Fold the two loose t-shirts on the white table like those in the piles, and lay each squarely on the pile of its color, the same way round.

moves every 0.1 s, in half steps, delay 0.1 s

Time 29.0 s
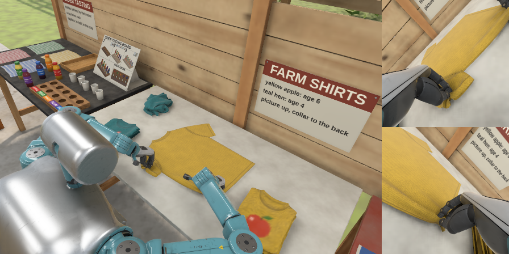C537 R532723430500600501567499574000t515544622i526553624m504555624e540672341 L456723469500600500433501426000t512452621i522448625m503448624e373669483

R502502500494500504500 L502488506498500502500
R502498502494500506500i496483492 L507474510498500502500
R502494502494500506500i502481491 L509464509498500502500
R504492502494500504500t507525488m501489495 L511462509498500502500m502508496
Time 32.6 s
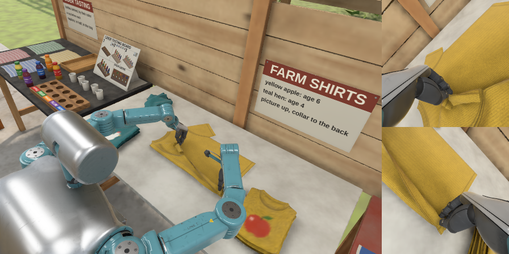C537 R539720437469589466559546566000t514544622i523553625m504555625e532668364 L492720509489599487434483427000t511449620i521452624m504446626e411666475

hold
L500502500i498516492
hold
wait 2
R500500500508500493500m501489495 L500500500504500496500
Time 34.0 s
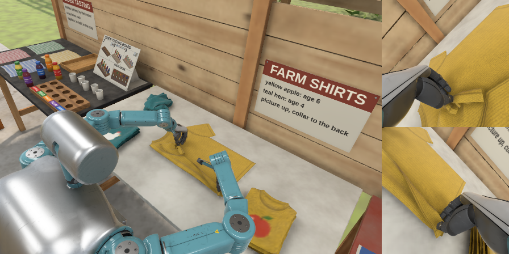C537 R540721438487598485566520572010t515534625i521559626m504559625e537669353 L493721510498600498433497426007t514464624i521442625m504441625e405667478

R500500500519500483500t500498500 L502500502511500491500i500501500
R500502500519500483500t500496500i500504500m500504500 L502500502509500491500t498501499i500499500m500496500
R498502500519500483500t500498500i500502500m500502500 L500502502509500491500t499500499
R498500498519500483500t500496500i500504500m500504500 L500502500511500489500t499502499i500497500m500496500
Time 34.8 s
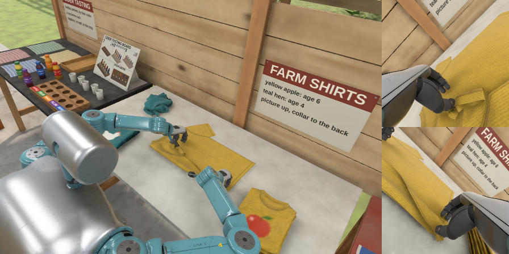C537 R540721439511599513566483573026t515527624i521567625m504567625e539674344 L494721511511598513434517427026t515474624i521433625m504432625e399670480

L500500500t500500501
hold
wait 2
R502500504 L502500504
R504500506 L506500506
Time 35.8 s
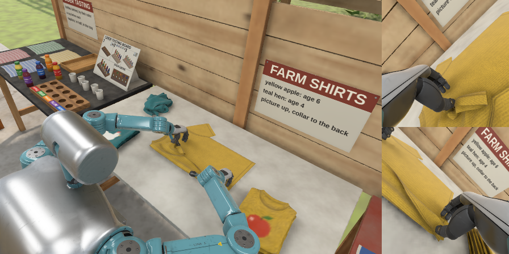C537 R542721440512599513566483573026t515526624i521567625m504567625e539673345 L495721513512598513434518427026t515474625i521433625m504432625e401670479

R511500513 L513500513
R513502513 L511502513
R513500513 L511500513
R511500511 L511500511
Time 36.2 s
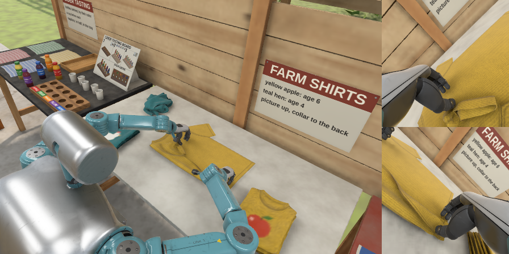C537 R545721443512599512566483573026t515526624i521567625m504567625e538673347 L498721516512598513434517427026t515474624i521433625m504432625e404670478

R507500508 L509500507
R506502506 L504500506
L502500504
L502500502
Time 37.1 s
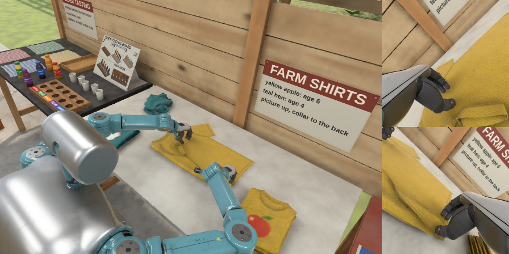C537 R546721445512599513566483573026t515526624i521567625m504567625e538673349 L500721518512598513434518427026t515474624i521433625m504432625e407671477

R493502492 L494486502
R491502491 L494484500
R491500489 L494482500
R489500487t500499500 L492480503e490484507
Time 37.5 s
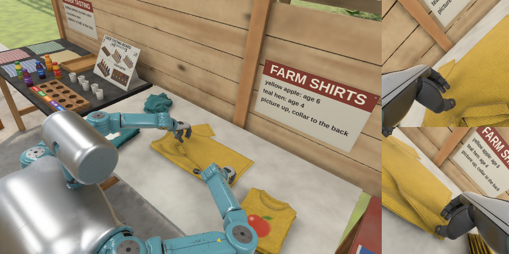C537 R545721444512598513566483573026t516527624i521567625m504567625e538673348 L499718518512598513434518427026t515474624i521433625m504432625e406669477

R489502487 L492478503e490482507
R489502487t499499500 L492478503
R491500487 L492476503
R491500489 L490476503
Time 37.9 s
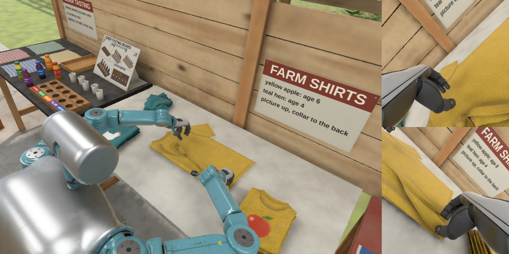C537 R543721441512598513566483573026t516526624i521567625m504568625e539674345 L497714518512598513434518427026t515474624i521433625m504432625e404666479

R491500491 L492478503
R491500491 L492478505
R493500492 L492478505
R496500494 L492480507
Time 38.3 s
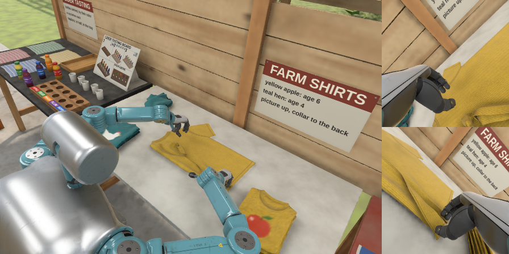C537 R541721439512598513566483573027t515526624i521567625m504567625e539674344 L496709519512598513434518427026t515474624i521433625m504432625e402664479

R498496498 L492480507
R498492498 L491480509
R498484498e502486500 L491480509
R500480500e502482500 L489480509
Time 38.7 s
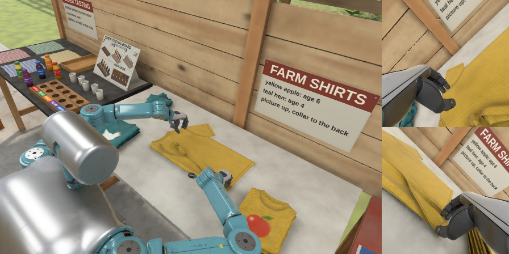C537 R541721438512598513566483573027t515526624i521567625m504567625e539674343 L494705520512598513434518427026t515474624i521433625m504432625e400662480

R498476500 L489480511500502500500
R496476500 L487478513
R494470502 L487480513
R494468502 L489480511
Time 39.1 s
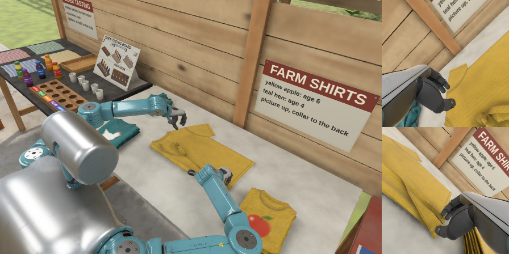C537 R540716438512599513566483573027t515526624i521567625m504567625e539671343 L491700523512598513433518428026t515474624i521433625m504432625e398661481

R490468503 L489482511
R490468505 L489482511
R490470505 L489484511
R490472505 L491486509
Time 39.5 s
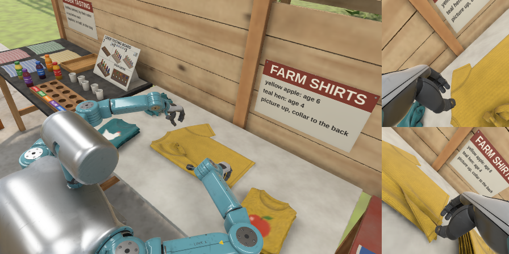C537 R538709439512598513566483573027t515526624i521567625m504567625e540668344 L489696525512598513433518428026t515474624i521433625m504432625e397659481

R494478502 L492490507
R496484502 L496494504
R498492502 L498496502
hold
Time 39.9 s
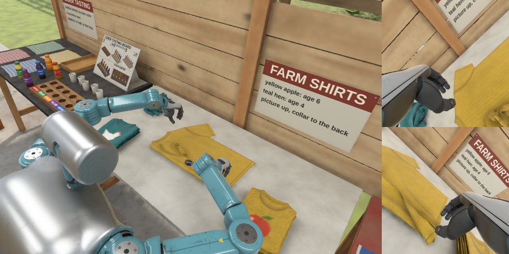C537 R537705439512599513566483573027t515526624i521567625m504567625e539666345 L487694526512598513433518427026t515474624i521433625m504432625e395658481

R500500500
hold
R498500500t500499500i500501500m500501500
R493502511502500498500
R486506523504500498500t500498500i500502500m500502500
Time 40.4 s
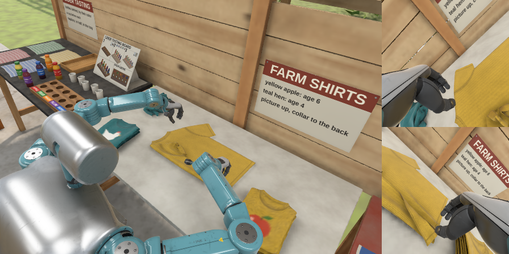C537 R536704440512598513566483573028t515525624i521568625m504568625e539666346 L487694526512598513433518427026t515474624i521433625m504432625e395658481

R476510534506500498500e490502533
R473510540506500496500t500498500i500503500m500502500
R469510548504500496500i500502500
R465512552504500496500t500498500i500502500m500502500
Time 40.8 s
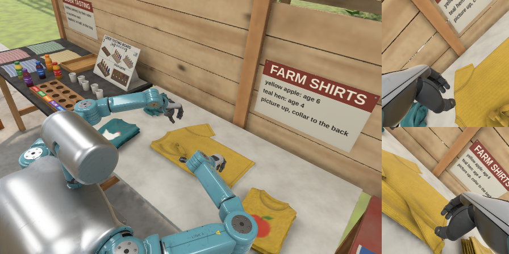C537 R532706447514598516566478572032t515524624i521570625m504570625e537666352 L487694526512598513433518427026t515474624i521433625m504432625e395658481

R464512557506500496500m500502500
R462512557506500496500t500497500i500502500m500503500
R462514557506500496500e468506558
R462514557506500496500i500502500m500502500
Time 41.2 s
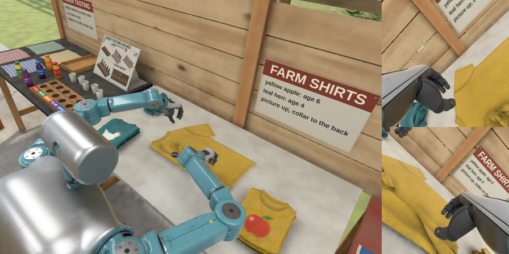C537 R525708458517597519565475572035t515522624i521572625m504572625e532669364 L487694526512598513433518427026t515474624i521433625m504432625e395658481

R466514554506500496500t501498500i500502500
R467516548504500496500t501498500i500502500m500502500
R471514542504500496500t500498500i500502500
R476514534506500496500t500498500i500502500m500502500
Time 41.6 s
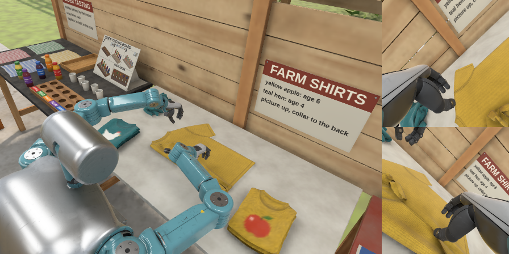C537 R517711469520596522565471571040t515519624i521574625m504574625e525671375 L487694526512598513433518427026t515474624i521433625m504432625e395658481

R484514523506500496500t500498500
R491516515506500496500
R495516508
R500516500
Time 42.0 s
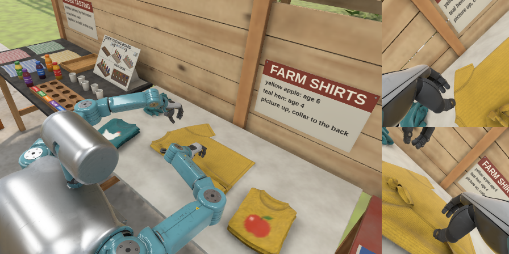C537 R514715475523594525564466569044t515517624i521576626m504576625e520674379 L487694526512598513433518427026t515474624i521433625m504432625e395658481

R506516496e504502496
R508516493
R508514493
R508510493
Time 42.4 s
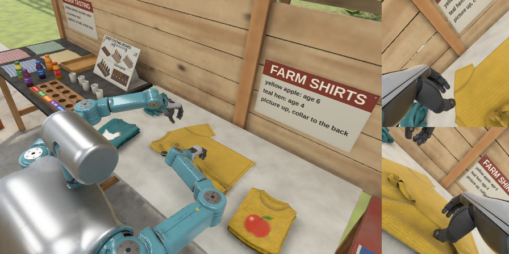C537 R514717474523594526563465569044t515517624i521576626m504576625e520675379 L487694526512598513433518428026t515474624i521433625m504432625e395658481

R509506491
R511502489
R513500489
R515500487
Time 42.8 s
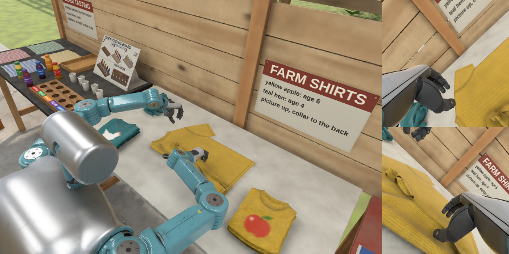C537 R516719473523594526563466569044t515517624i521576626m504576625e522676377 L487694526512598513433518427026t515474624i521433625m504432625e395658481

R517500485
R519500485
R519500485
R523502482
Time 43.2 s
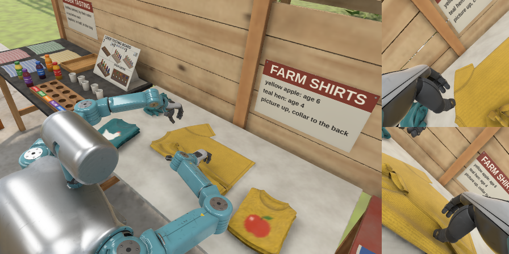C537 R520719469523594526563466569044t515517624i521576626m504576625e525676373 L487694526512598513433518428026t515474624i521433625m504432625e395658481

R523502482e515492481
R523500482
R519498485
R519502485
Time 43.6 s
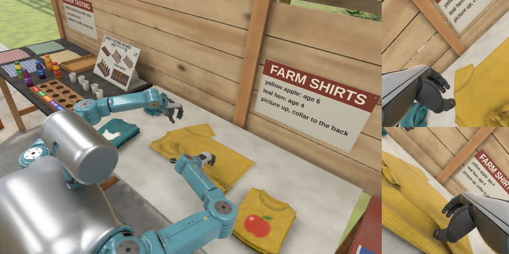C537 R525719466523594526563465569044t515517624i521576626m504576625e528675369 L487694526512598513433518427026t515474624i521433625m504432625e395658481

R521502485
R523500484
R523500484
R525500484
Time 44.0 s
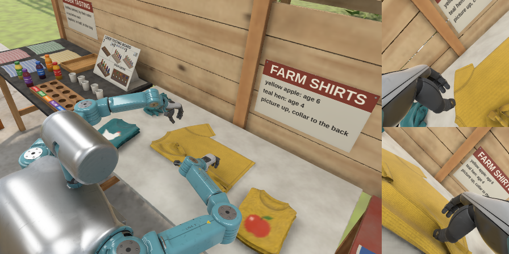C537 R530719462523594526563466569044t515517624i521576626m504576625e530675365 L487694526512598513433518428026t515474624i521433625m504432625e395658481

R525500486
R525500486
R523500486
R521500489
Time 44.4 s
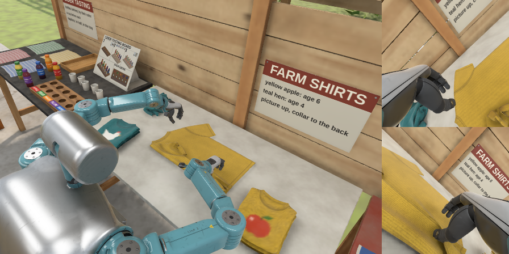C537 R535719459523594526563466569044t515517624i521576626m504576625e532675361 L487694526512598513433518428026t515474624i521433625m504432625e395658481

R515500491
R512500493
R506500498
hold
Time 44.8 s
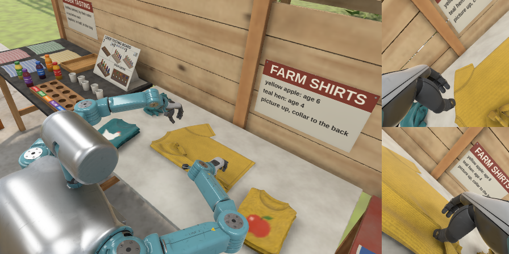C537 R538719458523594526563466569044t515517624i521576626m504576625e534675358 L487694526512598513433518427026t515474624i521433625m504432625e395658481

hold
R500500500
hold
R506500496e504492496
R509500491
R515500489
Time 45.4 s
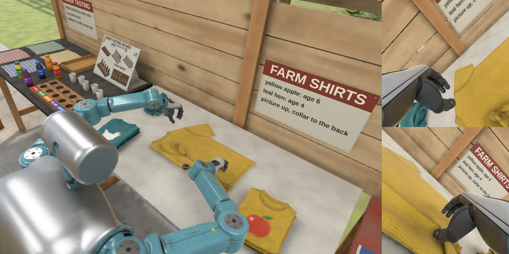C537 R538719457523594526563466569044t515517624i521576626m504576625e534674358 L487694526512598513433518427026t515474624i521433625m504432625e395658481

R517500487 L500500500
R519500485
R521500483
R523500482
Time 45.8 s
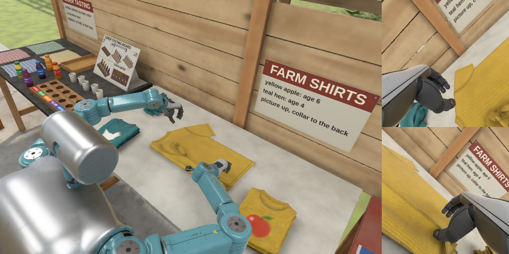C537 R542719455523594526563466569044t515517624i521576626m504576625e536674355 L487694526512598513433518428026t515474624i521433625m504432625e395658481

R523500482
R521500485
R521500485498498500500
R521500485
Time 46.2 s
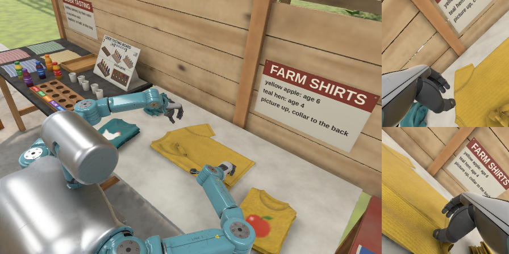C537 R546719451523594526563466569044t515517624i521576626m504576625e537674350 L487694526512598513433518428026t515474624i521433625m504432625e395658481

R521500485
R521500487e505492484
R521500487e505492486
R523500486e505496486
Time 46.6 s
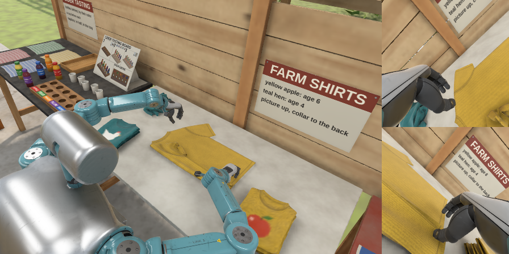C537 R550719448523594525563466570044t515517624i521576626m504576625e538673347 L487694526512598513433518427026t515474624i521433625m504432625e395658481

R523502486e505498486
R521500489
R521500491
R520500493
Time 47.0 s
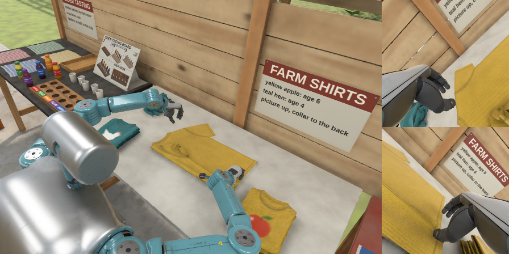C537 R555719446523594525563466570044t516517624i521576626m504576625e539672344 L487694526512598513433518428026t515474624i521433625m504432625e395658481

R516500495t499499500
R514494499
R516484501
R516472505
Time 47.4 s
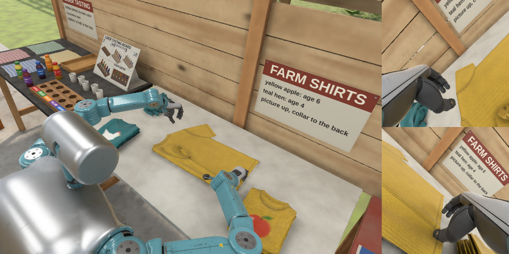C537 R559719444523594525563466570045t515517624i521576626m504576625e540672342 L487694526512598513433518428026t515474624i521433625m504432625e395658481

R517462507
R515456507
R515452507
R515454507e500472506
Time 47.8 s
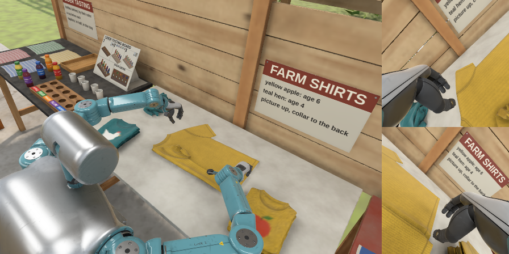C537 R562711445523594525563466570045t515516624i521576626m504576625e540669343 L487694526512598513433518427026t515474624i521433625m504432625e395658481

R515456509
R511464507
R506474506
R504486502
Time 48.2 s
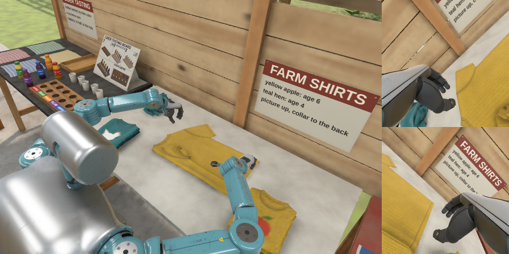C537 R565703447523594525563466570045t515516624i521576626m504576625e540664344 L487694526512598513433518427026t515474624i521433625m504432625e395658481

hold
hold
R500500500
L500500498t500501500i500499500m500499500
L501506488502500498500
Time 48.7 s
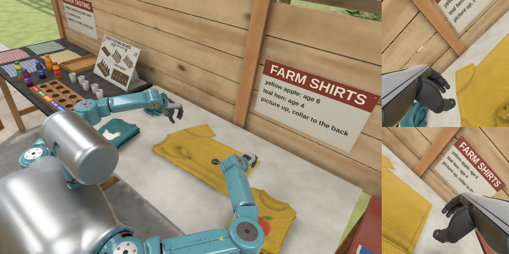C537 R566701447523594525563466570045t515516624i521576626m504576625e540663344 L487694526512598513433518427026t515474624i521433625m504432625e395658481

L502512476504500496500t500502500i500497500m500498500e490500505
L506518464504500496500i500498500
L507518457506500496500t500503500i500497500m501497500
L509524449506500496500
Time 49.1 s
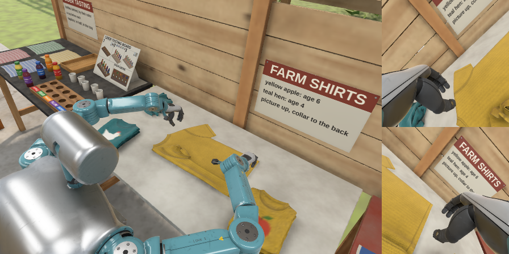C537 R566701447523594525563466570045t515516624i521576626m504576625e540663344 L488696522514598515434521428030t515476624i521430625m504430625e393659482

L508524445504498496500t500503500i500498500m500497500
L508526443504498496500
L508528443504500496500t500503500i500498500m500498500
L508530445504500496500i500498500
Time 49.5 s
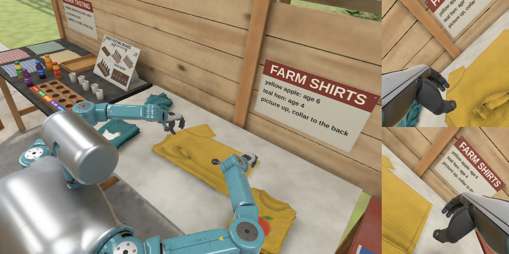C537 R566701447523594525563466570045t515516624i521576626m504576625e540663344 L490700512517597519435525428035t515478624i521428625m504428625e392662482

L508530447504500496500t500503500i500497500m500498500
L509528453506500496500m500498500e508514497
L505528460506500496500t500502500i500497500m500497500e508512497
L504528472504500496500
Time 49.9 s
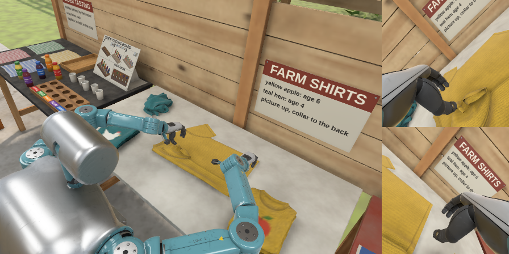C537 R566701447523594525563466570045t515516624i521576626m504576625e540663344 L492706501520595522436530429040t515481624i521425625m504426625e393666482

L503528482504500496500
L501528492
L502526498
L502526502
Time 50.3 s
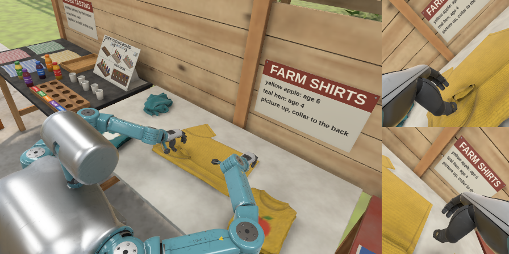C537 R566701447523594525563466570045t515516624i521576626m504576625e540663344 L493713496523594525437534430044t515482624i521423625m504423625e394669481

L502526502
L502522504
L502514504
L504506504
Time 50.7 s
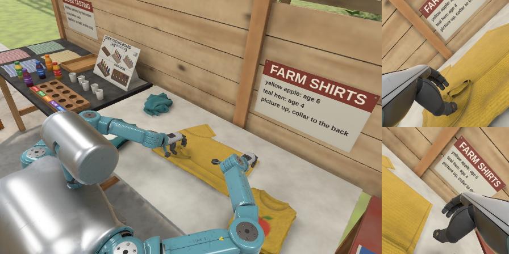C537 R566701447523594525563466570045t515516624i521576626m504576625e540663344 L493718496523594525437534430044t515482624i521423625m504423625e394672481

L504502506
L507500508
L507500510
L509500511
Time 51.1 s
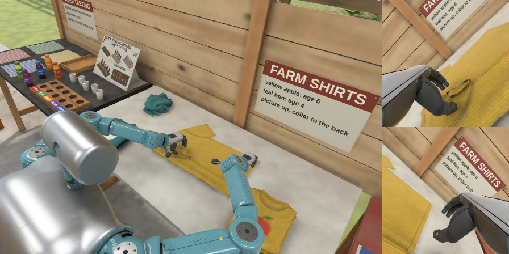C537 R566701447523594525563466570045t515516624i521576626m504576625e540663344 L494719497523594525437534430044t515482624i521423625m504423625e395673481

L509500513
L511500515
L511500517
L511500517e510492497
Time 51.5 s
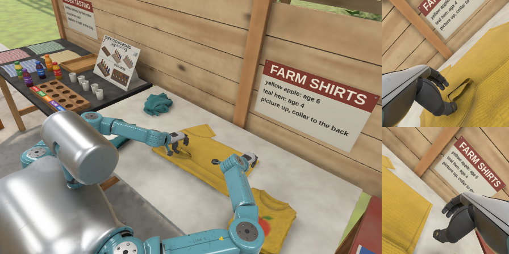C537 R566701447523594525563466570045t515516624i521576626m504576625e540663344 L496719500523594525437534430044t515482624i521423625m504423625e397673480

L511500517
L513498517
L511500517
L511500515
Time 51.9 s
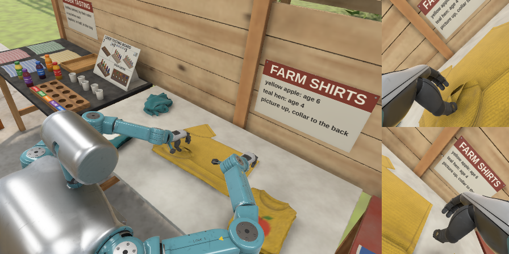C537 R566701447523594525563466570045t515516624i521576626m504576625e540663344 L498719504523594525437534430044t515482624i521423625m504423625e399672480

L511500515
L511500515
L511500515
L511500513
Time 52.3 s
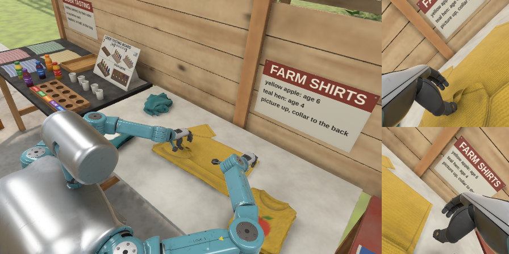C537 R566701447523594525563466570045t515516624i521576626m504576625e540663344 L501719507523594525437534430044t515482624i521423625m504423625e401672479

L511500513
L511500515
L511500515
L511500515
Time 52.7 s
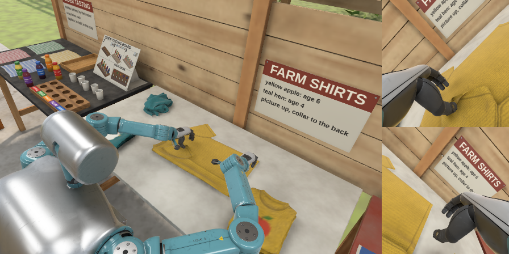C537 R566701447523594525563466570045t515516624i521576626m504576625e540663344 L503719510523594525437534430044t515482624i521423625m504423625e404672478

L511500515
L511500515
L511500515
L511500515
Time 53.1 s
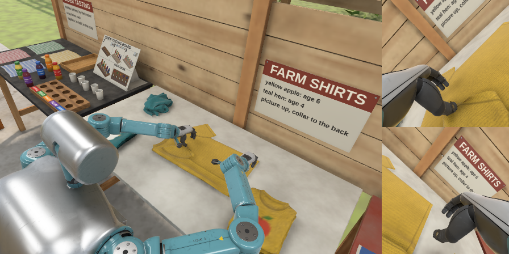C537 R566701447523594525563466570045t515516624i521576626m504576625e540663344 L505719514523594525437534430044t515482624i521423625m504423625e406672477

L509500515
L509500515
L509498515
L509494517
